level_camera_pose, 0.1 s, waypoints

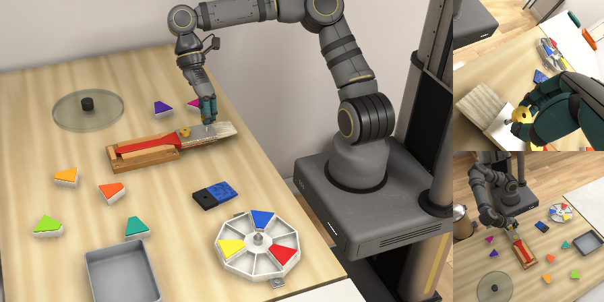R -44 772 1084, 0 100 0, 38 0 -93, 18, tips 13 25 104, 18 56 105, 4 55 104. Base. Camera 843, 0 63 78, 100 0 0
R489693521500600500538500407018t500500500i500500500m500500500 B500500500

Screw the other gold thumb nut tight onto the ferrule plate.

R489695521500600500538500407004t502512496i499489496m500497499 B500499500
